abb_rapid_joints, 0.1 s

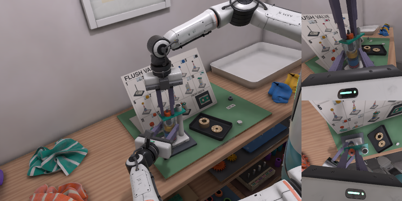R joints 111 4 -116 66 -61 78 105, 532 -18 191, 0 0 -100, -78 -63 0, 27. L joints 60 36 -86 76 -15 39 -107, 533 -17 115, 14 -97 -20, -99 -14 0, 56. Torso joints 355. Base. Camera 163 523 682, 53 -65 -55, -83 -54 -15
T_ROB_R: MoveAbsJ [110.7,4.4,-115.9,65.9,-60.5,77.9,104.8], vmax, fine, tool0;
T_ROB_R: g_MoveTo 27.5;
T_ROB_L: MoveAbsJ [60.2,36.3,-86.4,76.0,-14.7,38.8,-106.7], vmax, fine, tool0;
T_ROB_L: g_MoveTo 55.8;
Set_torso [354.8];
Set_base [0.0,0.0,0.0];

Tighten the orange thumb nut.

T_ROB_R: MoveAbsJ [111.2,4.0,-117.0,65.6,-59.5,77.3,114.4], vmax, fine, tool0;
T_ROB_R: g_MoveTo 22.3;
T_ROB_L: MoveAbsJ [60.0,36.2,-86.7,75.7,-15.0,38.0,-106.6], vmax, fine, tool0;
T_ROB_L: g_MoveTo 50.9;
Set_base [-0.1,0.0,0.0];
